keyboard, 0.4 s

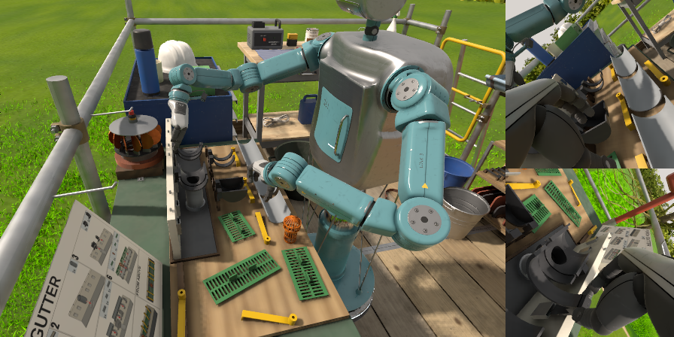R -236 493 843, -31 95 -8, 23 0 -97, 6, tips 15 31 124, 16 60 125, 7 45 63. L 42 553 702, -12 97 23, 45 26 -85, 63, tips 15 -7 125, 21 -86 125, 4 -86 125. Base. Camera 1456, 2 57 82, 100 -4 0

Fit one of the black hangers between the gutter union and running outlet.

R> a1 f10 x6
